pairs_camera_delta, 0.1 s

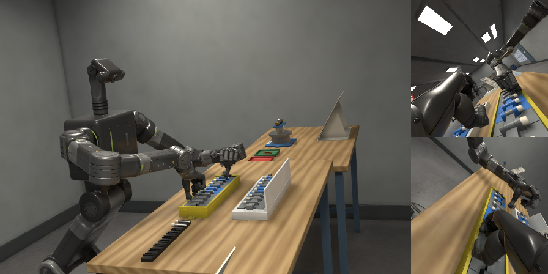R -48 237 1795, 13 97 21, 35 -24 91, 9, tips 18 29 107, 18 64 107, 7 44 72, -10 41 62, -22 39 57. L 73 137 1873, -16 72 -67, 24 69 68, 22, tips 17 -22 107, 17 -73 108, 7 -44 74, -10 -40 66, -21 -39 59. Base. Camera 580, -11 -98 -18

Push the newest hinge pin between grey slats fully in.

R: position x=+9 y=+1 z=-7 rotation rx=-0.1 ry=+0.0 rz=+0.2 grip=-1 thumb thumb_x=+0 thumb_y=+0 thumb_z=+0 index index_x=+0 index_y=+0 index_z=+0 middle middle_x=+0 middle_y=+0 middle_z=+2 ring ring_x=+0 ring_y=+0 ring_z=+2 little little_x=+0 little_y=+0 little_z=+2 | L: position x=+0 y=+0 z=+0 rotation rx=+0.1 ry=+0.0 rz=+0.0 grip=-1 thumb thumb_x=+0 thumb_y=+0 thumb_z=+0 index index_x=+0 index_y=+0 index_z=+0 middle middle_x=+0 middle_y=+1 middle_z=-1 ring ring_x=+0 ring_y=+0 ring_z=+0 little little_x=+1 little_y=+0 little_z=-1 | base forward=+0 left=+0 turn_left=+0.0
